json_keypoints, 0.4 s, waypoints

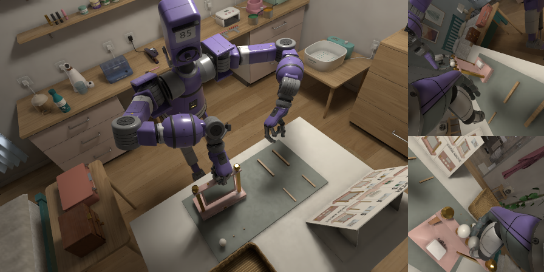R 480 -154 256, -24 -30 -92, 97 -4 -24, 22, tips 10 24 124, 23 60 124, 5 61 124, -11 44 55. L 474 173 232, 47 -2 -88, 17 98 7, 34, tips 15 -22 125, 24 -71 126, 7 -71 125, -10 -40 66. Base. Camera 935 -371 1087, -60 26 -75, 55 82 -15
{"right": {"points": [509.6, -118.3, 366.4, 460.2, -152.9, 260.6, 500.7, -154.6, 250.5], "thumb": [9.6, 23.7, 124.1], "index": [23.2, 59.8, 124.3], "middle": [4.6, 61.0, 123.6], "ring": [-10.7, 43.6, 55.4]}, "left": {"points": [417.4, 175.4, 337.9, 478.3, 199.8, 233.8, 468.9, 146.6, 229.9], "thumb": [14.7, -22.1, 124.6], "index": [24.2, -71.4, 125.7], "middle": [6.7, -70.9, 125.1], "ring": [-9.9, -40.3, 65.7]}, "base": [0.0, 0.0, 0.000]}

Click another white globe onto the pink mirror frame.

{"right": {"points": [508.8, -120.4, 369.4, 452.5, -154.7, 265.3, 506.6, -156.9, 251.7], "thumb": [11.7, 19.3, 124.1], "index": [23.4, 71.2, 125.0], "middle": [5.1, 70.6, 124.8], "ring": [-10.2, 41.6, 59.4]}, "left": {"points": [417.2, 175.2, 338.6, 478.1, 199.5, 234.6, 468.7, 146.5, 230.7], "thumb": [14.8, -21.7, 124.6], "index": [24.2, -71.5, 125.7], "ring": [-10.0, -40.9, 65.3]}, "base": [0.1, -0.1, 0.000]}
